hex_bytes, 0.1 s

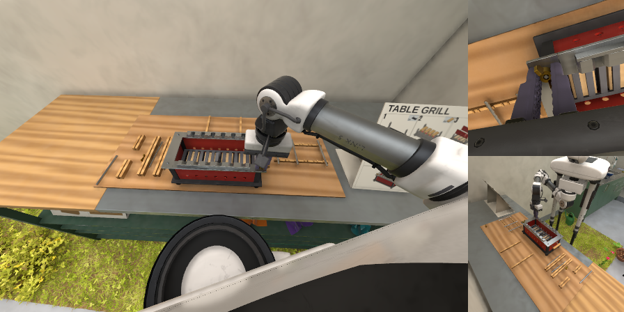R 83 391 263, -1 100 0, -99 -1 10, 13. Base. Head -16 53. Camera 536, 0 80 60, 100 0 0

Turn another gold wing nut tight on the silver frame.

800800800800800800B8F800800800800800
